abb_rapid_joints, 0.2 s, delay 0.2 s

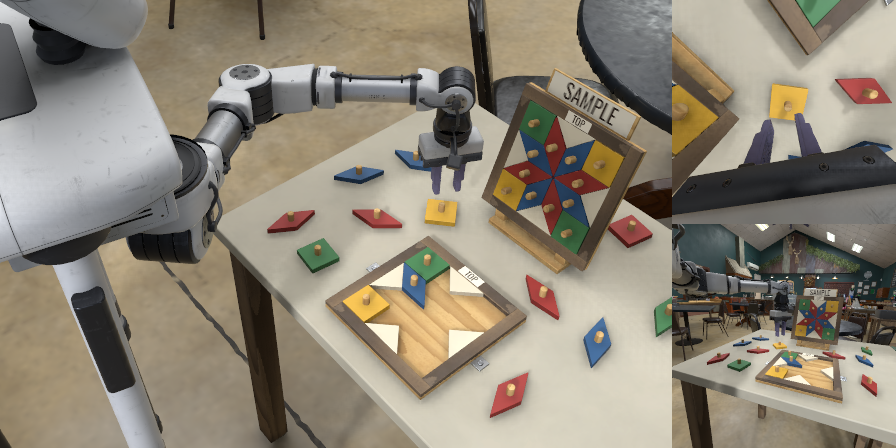R joints -58 83 89 89 -83 -91 -106, 787 133 870, 1 0 -100, -97 25 -1, 30. Torso joints 653. Base. Camera 133 -809 1921, 28 64 -71, 91 -42 -2
MoveAbsJ [-58.3,83.3,89.0,88.9,-83.1,-90.6,-105.7], vmax, fine, tool0;
g_MoveTo 30.5;
Set_torso [653.4];
Set_base [0.0,0.0,0.0];

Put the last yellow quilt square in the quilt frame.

MoveAbsJ [-59.4,80.0,91.4,90.8,-79.8,-88.5,-106.4], vmax, fine, tool0;
Set_base [0.1,-0.2,0.0];
